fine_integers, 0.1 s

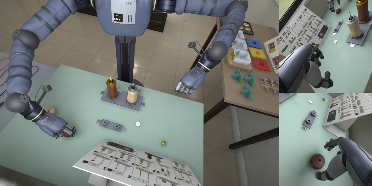R 631 -254 57, 0 0 -100, 42 91 0, 76, tips 15 1 124, 24 93 125, 7 92 125, -10 40 66, -21 39 60. L 472 298 192, 0 0 -100, -64 76 0, 25, tips 16 -19 107, 16 -75 107, 6 -43 74, -10 -41 66, -21 -39 60. Base. Camera 847 41 711, -55 8 -83, 1 100 9
63084,-25433,5718,-6772,-30649,3,7575,1532,142,12389,2363,9251,12525,656,9183,12496,-968,4034,6598,-2141,3908,5989,47184,29813,19217,-10779,29508,-55,2530,1605,-1911,10688,1625,-7535,10731,612,-4347,7412,-975,-4065,6571,-2145,-3874,5980,0,0,0

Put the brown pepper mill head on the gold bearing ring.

63100,-25431,5003,-6780,-30656,20,7037,1532,742,12389,2363,8851,12525,656,8783,12496,-975,4073,6564,-2108,3911,6019,47162,29825,19214,-10778,29508,-55,2532,1608,-1904,10690,1611,-7541,10735,612,-4339,7412,-978,-4001,6517,-2123,-3869,5985,8,1,0
